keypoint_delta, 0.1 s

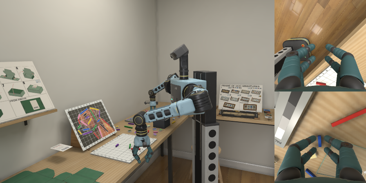R 145 559 2115, 0 100 0, 2 0 100, 18, tips 19 -17 131, 19 17 131, -19 18 131, -19 -18 131. L 8 517 1026, 1 100 1, -99 1 -14, 25, tips 19 21 131, 19 -21 131, -19 -21 131, -19 20 131. Base. Camera 585, -1 15 99, 100 4 0

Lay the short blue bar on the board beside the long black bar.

R500512497502499509499499494t500504500i500495500m500495500r500505500 L500500500495500500504500501t500500500i500499500m500500500r500500500 B500500500
